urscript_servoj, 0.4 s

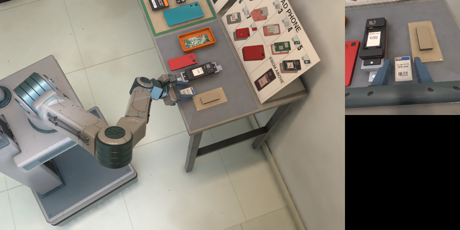R joints -106 -66 -120 135 19 -52 113, 549 -166 24, 78 -17 -61, -21 -98 0, 45. Torso joints 471. Base. Camera 158 -659 1397, 20 30 -93, 85 -52 1
servoj([-1.8457, -1.1537, -2.0996, 2.3581, 0.3300, -0.9137, 1.9670])
rq_move(150)
set_torso([0.471])
set_base([0.000, 0.000, 0.0000])

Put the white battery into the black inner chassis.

servoj([-1.8512, -1.1773, -2.1113, 2.3514, 0.3113, -0.9246, 1.9642])
set_base([0.000, 0.000, -0.0005])
